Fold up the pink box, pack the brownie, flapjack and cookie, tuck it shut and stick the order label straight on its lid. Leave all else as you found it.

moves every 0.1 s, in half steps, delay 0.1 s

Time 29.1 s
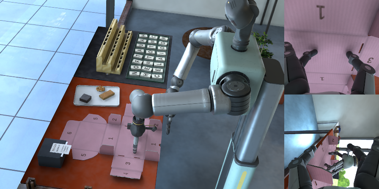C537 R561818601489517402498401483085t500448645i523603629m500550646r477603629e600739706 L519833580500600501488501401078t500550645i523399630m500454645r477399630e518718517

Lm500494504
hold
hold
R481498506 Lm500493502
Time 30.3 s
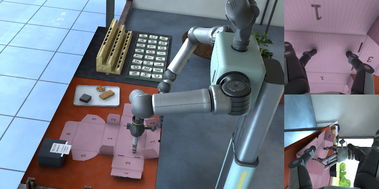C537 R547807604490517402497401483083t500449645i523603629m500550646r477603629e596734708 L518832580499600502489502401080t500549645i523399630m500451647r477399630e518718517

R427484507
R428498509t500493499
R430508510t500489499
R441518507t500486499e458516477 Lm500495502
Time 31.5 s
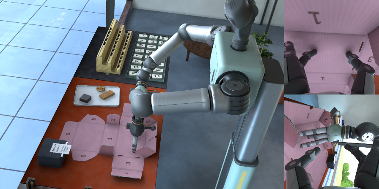C537 R510798607491543410495410458055t500464633i523603629m500537639r477603629e577726704 L518833581499600500489500401076t500547645i523405636m500454644r477405636e518718519

R390508497563500494500m500496493e380448439 Lt500498500m500505502
R388528494563500492500m500497495e370450412 Lt500499500m500504502
R382540496563500494500t500500499e365460381 Lt500500501i500498499m500503502r500498499
R391546499557500495500t500501498e379468364 Lt500501500i500496497m500502502r500496497
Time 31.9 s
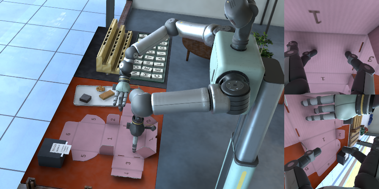C537 R488803607494576435492434425050t500465632i523603629m500533632r477603629e550716685 L518833581499600500489500401076t500546644i523409638m500453644r477409638e518718518

R401544500553500494500t500502499m500499500 Li500494495r500494495
R425532501541502497500t500502502i500497502m500494498r500497502 Lt500502500m500502502
R466514498520502498500t500499502i500499500m500500499r500499500 Li500494495r500494495
R494504499506500501500t500500499m500501500 Lt500503501m500501503
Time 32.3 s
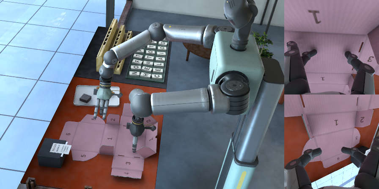C537 R469811607496593463490463408045t500466631i523601630m500529630r477601630e536712661 L518833581499600500489500401076t500545644i523406636m500452644r477406636e518718519

Ri500502499m500503501r500502499 Li500494495r500494495
R504502500t500501498i500500501r500500501
R502502498i500500501r500500501 Lm500501502
Rt500500499 Lr500496497
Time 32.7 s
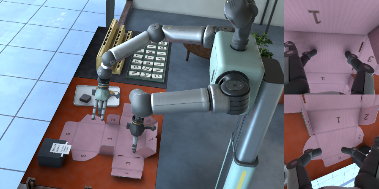C537 R469811608496593464491464407047t500467630i523603629m500532631r477603629e536712661 L518833581499600500489500401076t500546645i523402633m500453645r477402634e518718519

R502502496 Li500497497
Ri500501499r500501499
R502502498
hold
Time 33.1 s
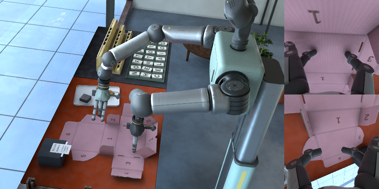C537 R470812607496593464491463407047t500466629i523601630m500532631r477601630e536712661 L518833581499600500489500401076t500546645i523403634m500452644r477399631e518718519

hold
R494506497500496500500 L509524491495500505500
R490518497500494500500 L511522493496500514500t500504500m500500502
R492538497500494500500 L511524495496502518500t500505500m500498502r500499499
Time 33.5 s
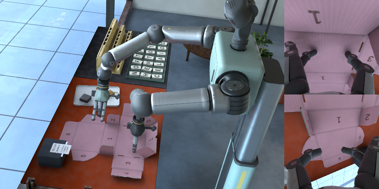C537 R468815607497593463493463407047t500466629i523601630m500532631r477601630e535714658 L519833581492600501489500401076t500547645i523403634m500454644r477399631e518718519

R498558498 L511524495496500518500r500498498e505512525
R500568498 L509524495496500518500t500504500m500496503
R504564500 L509524495496500518500t500504500m500494503r500499499
R518540500 L507524493496500518500t500504500m500493504
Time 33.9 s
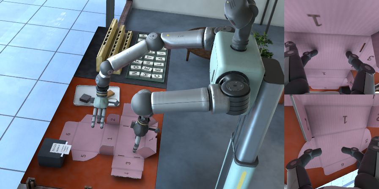C537 R469828607498593463494463407047t500466629i523601630m500532631r477601630e535722650 L519833582479598502490500401076t500550645i523403634m500456644r477397629e518718521

R532514498 L507526493494500519500t500504500m500491504
R534488498502500504500 L505526493494500519500t500505500m500490504
R532474498501500508500 L505526493494500517500m500489505
R532464498501500512500 Lt500501501m500487505
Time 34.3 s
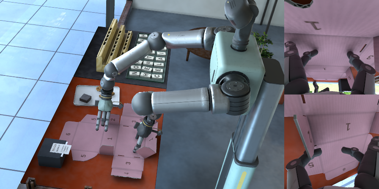C537 R475825606493593464496464407048t500466629i523601630m500532631r477601630e538721661 L520832581466594504490501401080t500554645i523403634m500456645r477397629e519719523

R541460497500500514500 L501526494t500499500m500486504
R553462496502500516500 Lt500498500m500485503
R561468495500502516500e534482567 Lm500483503
R567478494500502514500 Lm500482502
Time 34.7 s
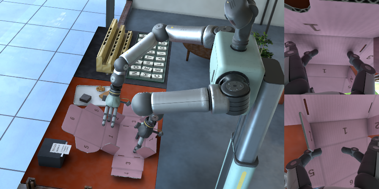C537 R485816606481592465501465407047t500467629i523601630m500532631r477601630e545716678 L520832581466594505489501401079t500552645i523403634m500455646r477397629e518719522

R569490494500502514500 Lm500482502
R567500494500502514500 Lm500481501
R565510496501500512500 Lm500480501
R557516497499500512500
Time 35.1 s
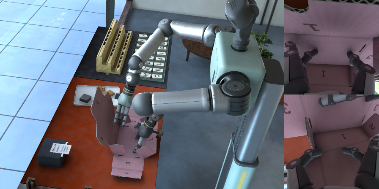C537 R498814605470589466505466406047t500467628i523601630m500532631r477601630e552716687 L520832581466594505489502401080t500552645i523403634m500455647r477397629e518719522

R547520498499502510500t500498501 Lm500479500
R530524500499502506500 Lm500479500
R514526502 Lm500478500
Lm500478500
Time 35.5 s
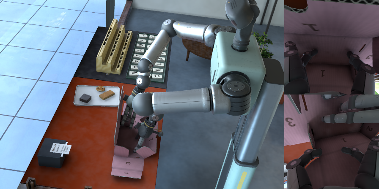C537 R502816604465588467506467406046t500468627i523601630m500532631r477601630e556719690 L520832581466594505489501401080t500552645i523403634m500454647r477397629e518719522

R508524501t500497503 Lm500477499
Rt500496503
Rt500495504 Lm500476499
L502520500490500499500t500499500
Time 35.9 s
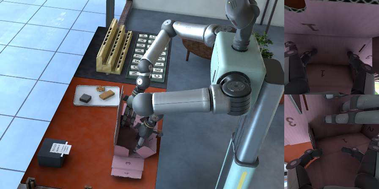C537 R502816604465588468506468405045t500468627i523601630m500532631r477601630e556719690 L520832581466594505489501401081t500552645i523403634m500453646r477397629e518719522

L516474504500500496500t500501500m500475498e496482502
L530424506513500490500t500501500e487450460
Rt500496504 L527400497528502487500m500505500e490440404
L526410487540504483500m500516501e502448355
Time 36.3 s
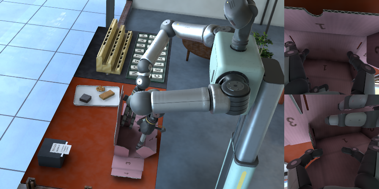C537 R502816605465588468505468405044t500470627i523601630m500532631r477601630e556719690 L524820581472595516489514402102t500552645i523403634m500432645r477397629e516711511

L523424481551506478500m500517501e524460322
L517432478555506476500e551484311
Rt500494504 L513438477561506475500e580508308
L511448475563506475500e595522332
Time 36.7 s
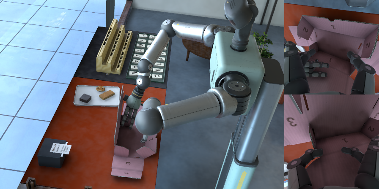C537 R502816605465588468505468405044t500469627i523601630m500532631r477601630e556718690 L528805578488584552491552415087t500553645i523403634m500448646r477397629e527707472

L509460473563506477500t500499500e597528365
L506470470561504479500e588534402
L502480470561504479500e570534434
L502488468561504477500e556538456
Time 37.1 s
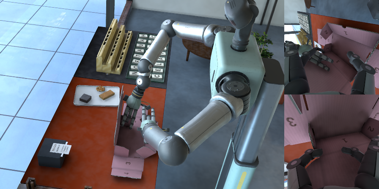C537 R502816605465588468506468405045t500469627i523601630m500532631r477601630e556718690 L529797572502555584500584445086t500552645i523403634m500449646r477397629e545714451

L502494464561504477500e541550479
L502496464559504479500e529556493
L503498476540504487500
Rt500496504
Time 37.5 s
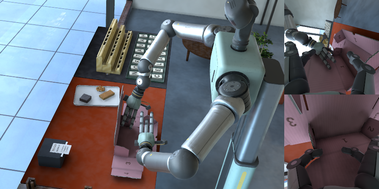C537 R502816605465588469506468405045t500469627i523601630m500532631r477601630e556718690 L530796565510518598512597481086t500552645i523403634m500449646r477397629e551723448

hold
L502500502
hold
hold
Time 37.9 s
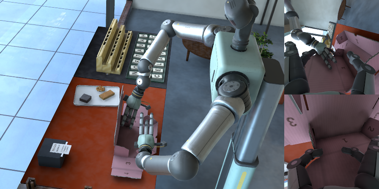C537 R502816605465588469505468405044t500469627i523601630m500532631r477601630e556718690 L530796566510517598512597482086t500552645i523403634m500449646r477397629e551723448

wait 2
L502502500
hold
L500500500
hold
L498506500
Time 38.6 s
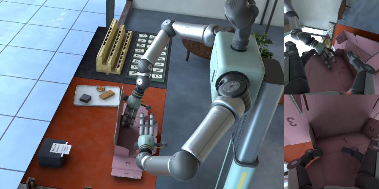C537 R502816605465588469505469405044t500469627i523601630m500532631r477601630e556718690 L530796565510517598512597482086t500552645i523403634m500449646r477397629e551724448

L496520498500500498500
L495526495
Rt500495504 L496524498
L494522499500500498500t500503500
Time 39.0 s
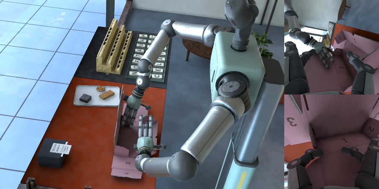C537 R502816605465588469506468405044t500469627i523601630m500532631r477601630e556718690 L529799565510517598513597482080t500546645i523403634m500449646r477397629e551726449

L480520502499500494500t500507499
L466518502499500490500t500512499
L460516501499500488500t500514498
L464516502500500486500t500515498
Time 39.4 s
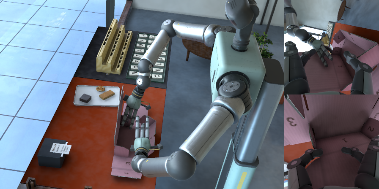C537 R502816605465588468506468405044t500469627i523601630m500532631r477601630e556718690 L524801565511517598518597481077t500543646i523403634m500449646r477397629e548727452

L466518502499500488500t500516498
L468522500499498488500t500517498
L470524500499498488500t500517498
L472526501500500486500t500517497
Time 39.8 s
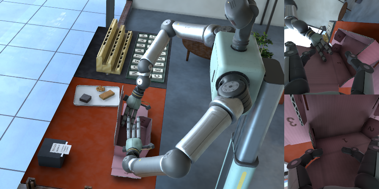C537 R502816605465588469505468405044t500469627i523601630m500532631r477601630e556718690 L516803566513516598526595481081t500547645i523403634m500449646r477397629e545731456

L474528501500500486500t500518497
L474532501497498488500t500517497
L476532501t500516497
Rt500494504 L479530504t500517497
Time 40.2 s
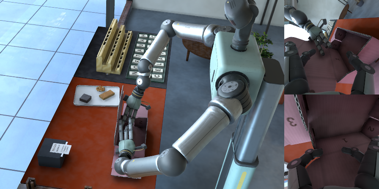C537 R502816605465588469505468405044t500469627i523601630m500532631r477601630e556718690 L508807567514516598533592480084t500550645i523403634m500449646r477397629e543734461

L491528507
L501526510t500518497
Rt500495503 L502526516t500519497e493518521
L502524518t500520497
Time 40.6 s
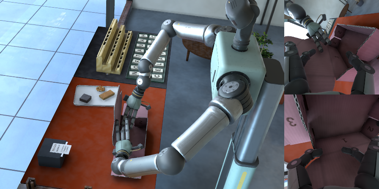C537 R502816604465588468506469405046t500468628i523601630m500532631r477601630e556719690 L507808568514518597534592479082t500549645i523403634m500449646r477397629e541735463

Lt500521497
L501522508506500501500t500522496
L501522506t500522496
Lt500523496
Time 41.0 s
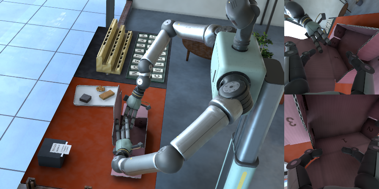C537 R502816604465588468506469405046t500468628i523601630m500532631r477601630e555719690 L507808569514518597535591478083t500549645i523403634m500449646r477397629e541734464

hold
R508514501t500496503
R508498501t500498504m500499500 Lt500524495
R511478511t500495507m500502503e514482520
R513458528t500491511m500506507e526468535 Lt500524495
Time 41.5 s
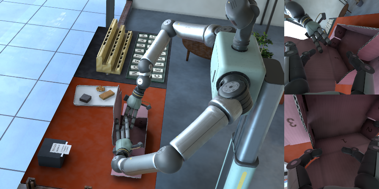C537 R503815604466588468506468406047t500466630i523601630m500532631r477601630e557717691 L507808570514518597535591478084t500551645i523403634m500449646r477397629e541735464

R521456557483498494500t500490511m500507510e565472562
R532472584461494487500t500490510m500506511e609484584
R540484606448492484500t500491506m500511509e625486582 Lt500523494
R539486613444490483500t500491503m500512505
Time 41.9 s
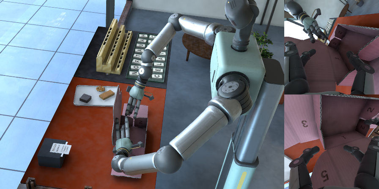C537 R509807618472583451505450413069t500454643i523601631m500541643r477601630e576712707 L507808570514517597535591479085t500552645i523403634m500449646r477398629e541735464

R537486613444490483500t500490500m500512502
R534488617444490481500t500489500m500511501 Lt500523494
R531498611446492481500t500489499m500511500 Lt500523494
R526510598452492484500t500489500m500511500
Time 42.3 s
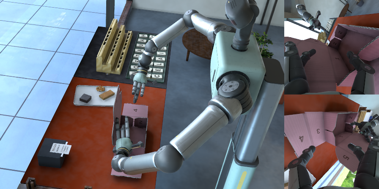C537 R517803643486558420502419441096t500442645i523601631m500556647r477601631e589713712 L507808571514518597535591479086t500552645i523403634m500449646r477398629e541735464

R518538565467494490500t500491500m500511500
R509572527483496494500t500491501m500511500 Lt500523494
R503578494492498497500t500491500m500509500
R497558475
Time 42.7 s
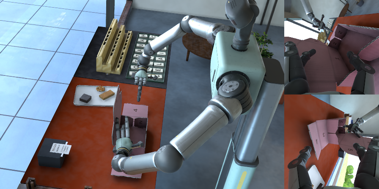C537 R520813655493540409497408460123t500430646i523601631m500571647r477601631e582724707 L507808571514518597535591479086t500552645i523403634m500449646r477398629e541735464

R497534461t500495499 Lr500499499
R496520447500500500500
R496512437496500500500t500488496
R496508437494500497500t500484495
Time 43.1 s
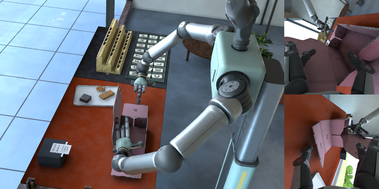C537 R519818647493540408498408461120t500436649i523601631m500574647r477601631e581728705 L507808571514517598535591479086t500552645i523403634m500449646r477398629e541735464

R497494443494500497500t500482493
R498474453t500480492e507490505
R497452455t500482491e510476513
R496432451t500489494 Lt500524493
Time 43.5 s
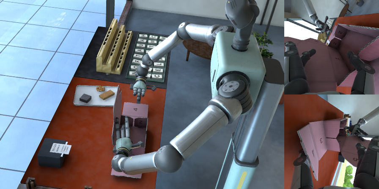C537 R519814637493538408497407462126t500421644i523601631m500574647r477601631e582726706 L507808571514518597535591479086t500552645i523403634m500449646r477397629e541735464

R495426441
R493426429t500500499
R496458463498500502500t500505503 Lt500524494
R501506522496500502500t500509505
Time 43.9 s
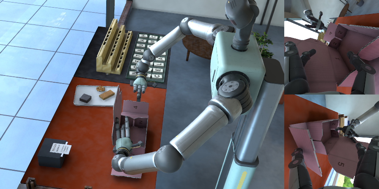C537 R518799625493538408497407462126t500412638i523601631m500574647r477601631e585721709 L507808571514518597535591479086t500553644i523403634m500449646r477397629e541735464

R505554557492500501500t500510506
R504578553490500501500t500511506
R502570520488500501500t500510505
R498542480488500501500
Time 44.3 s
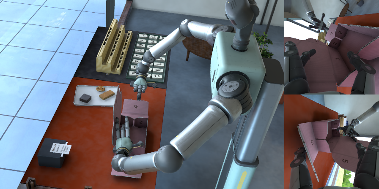C537 R519812635493531405498405469126t500423644i523601631m500574647r477601631e582728705 L507808571514518597535591479086t500553645i523403634m500449646r477397629e541735464

R496520467490500501500t500502501 Lt500523494
R496506479 Lt500522495
hold
hold
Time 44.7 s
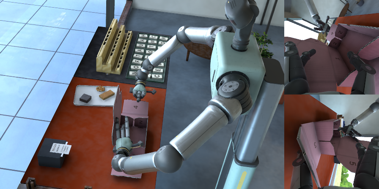C537 R518815631493527404498404473126t500424645i523601631m500574647r477601631e581733703 L507808571514518598535591479086t500553645i523403634m500449646r477397629e541735464

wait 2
Rt500500499 Lt500522495
R496498500 Lt500521495
hold
R496498498
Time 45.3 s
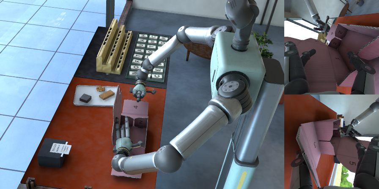C537 R518814632493527404498404473126t500424644i523601631m500574647r477601631e581733703 L507808571514518597535591479086t500553645i523403634m500449646r477397629e541735464

hold
Rt500500501
hold
Ri500498502r500498502
Ri500489508r500489508
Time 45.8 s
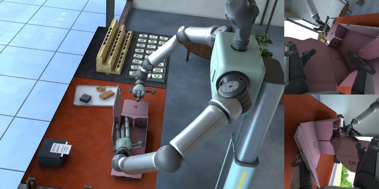C537 R518814631493527404498404473126t500423645i523601631m500574647r477601631e581732703 L507808571514518597535591479086t500553645i523403634m500449646r477397629e541735464

Ri500484511r500484511 Lr500500501
Ri500478512r500478512
Ri500482509r500482509
Ri500489505r500489505 Lt500520496r500499499
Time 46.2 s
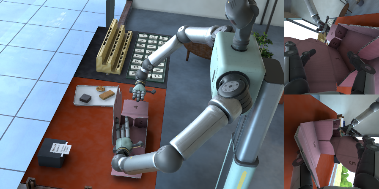C537 R518814631493527404498404473126t500423645i523579644m500574647r477579644e581732703 L507808571514518597535591479086t500553645i523403634m500449646r477398630e541735464

Lr500499499
Rt500502500 Lr500497497
R498498496 Lr500499499
R496492485498500500500 Lr500497497
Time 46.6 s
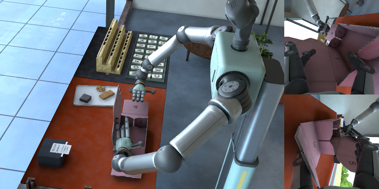C537 R518814631493527404498404473126t500424645i523575646m500574647r477575646e581732703 L507808571514518597535591479085t500552645i523403634m500449646r477398630e541735464

R493484475494500499500i500498500m500498500r500498500
R493478473490498501500t500503502i500498501r500498501 Lt500521495
R494474479488500501500t500511504i500495502m500495502r500495502
R496474481486500500500t500521506i500491503m500491503r500491503 Lr500496496
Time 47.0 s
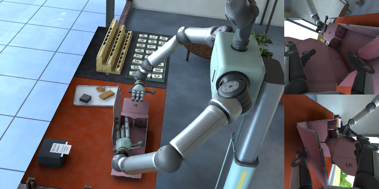C537 R517809627493520402498402480126t500427646i523571648m500571648r477571648e581734702 L507808571514518597535591479085t500552645i523403634m500449646r477398630e541735464

R499476478486500502500t500524506i500489503m500490503r500489503
R497482473486500502500t500517504i500494502m500494502r500494502 Lr500498498
R497488475486500500500t500507501i500499500m500499500r500499500 Lr500498498
R497494475488500501500t500498499i500503499m500503499r500503499
